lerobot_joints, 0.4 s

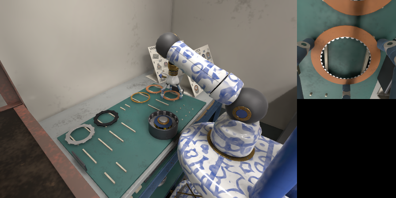R joints -2 64 -57 89 60 61 42, 499 -283 29, 1 0 -100, -40 -92 -1, 123, tips 0 -71 147, 59 34 147, -61 35 147. Torso joints 510. Base. Camera 40 482 562, 55 -63 -54, -76 -65 -1
{"j1.pos": -2.3, "j2.pos": 63.8, "j3.pos": -57.0, "j4.pos": 89.3, "j5.pos": 60.0, "j6.pos": 61.1, "j7.pos": 42.5, "grip.pos": 87, "thumb_x.pos": 0.0, "thumb_y.pos": -70.9, "thumb_z.pos": 147.1, "index_x.pos": 59.2, "index_y.pos": 33.9, "index_z.pos": 146.8, "middle_x.pos": -60.7, "middle_y.pos": 34.7, "middle_z.pos": 147.2, "t1.pos": 509.8, "forward.pos": 0.0, "left.pos": 0.0, "turn_left.pos": 0.0}

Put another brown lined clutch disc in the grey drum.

{"j1.pos": -5.8, "j2.pos": 59.5, "j3.pos": -59.1, "j4.pos": 93.3, "j5.pos": 57.6, "j6.pos": 61.9, "j7.pos": 43.1, "grip.pos": 76, "thumb_x.pos": 0.0, "thumb_y.pos": -62.9, "thumb_z.pos": 148.3, "index_x.pos": 47.2, "index_y.pos": 27.0, "index_z.pos": 148.8, "middle_x.pos": -48.9, "middle_y.pos": 28.4, "middle_z.pos": 148.9, "t1.pos": 509.8, "forward.pos": -0.1, "left.pos": 0.0, "turn_left.pos": 0.0}
